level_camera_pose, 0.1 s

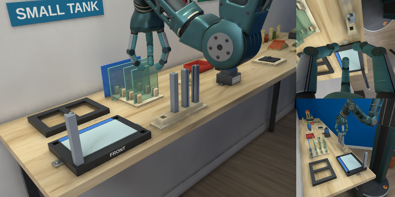R -6 201 740, 1 100 0, -5 0 -100, 36, tips 0 -26 152, 23 13 152, -23 13 152. Base. Camera 1238, -2 38 92, 100 6 0
R498550435501600500495500400036t500500500i500500500m500500500 B500500500

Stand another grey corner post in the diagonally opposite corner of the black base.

R510551442501600501486501401036
